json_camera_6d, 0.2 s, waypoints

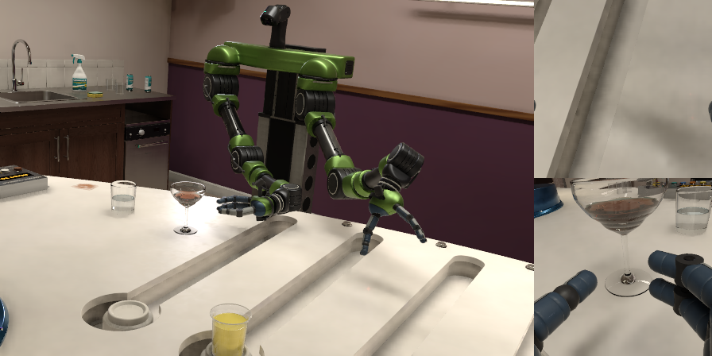R -132 90 1711, -98 4 -17, -17 -27 95, 38, tips 0 -28 146, 12 27 147, -12 27 147. L 312 162 1417, 3 84 -54, -87 28 40, 126, tips 0 75 145, 12 -74 147, -12 -74 147. Camera 621, 9 -96 -26
{"right": {"position": [-0.132, 0.090, 1.711], "rotation": [0.011, -0.961, -0.277, -0.175, -0.275, 0.945], "gripper": 0.038, "thumb": [0.000, -0.028, 0.146], "index": [0.012, 0.027, 0.147], "middle": [-0.012, 0.027, 0.147]}, "left": {"position": [0.312, 0.162, 1.417], "rotation": [-0.489, -0.460, -0.741, -0.872, 0.284, 0.399], "gripper": 0.126, "thumb": [0.000, 0.075, 0.145], "index": [0.012, -0.074, 0.147], "middle": [-0.012, -0.074, 0.147]}}

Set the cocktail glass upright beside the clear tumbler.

{"right": {"position": [-0.152, 0.094, 1.710], "rotation": [0.011, -0.961, -0.277, -0.174, -0.275, 0.946], "gripper": 0.029, "thumb": [0.000, -0.023, 0.146], "index": [0.012, 0.023, 0.147], "middle": [-0.012, 0.023, 0.147]}, "left": {"position": [0.312, 0.162, 1.417], "rotation": [-0.489, -0.460, -0.741, -0.872, 0.284, 0.399], "gripper": 0.126, "thumb": [0.000, 0.075, 0.145], "index": [0.012, -0.074, 0.147], "middle": [-0.012, -0.074, 0.147]}}
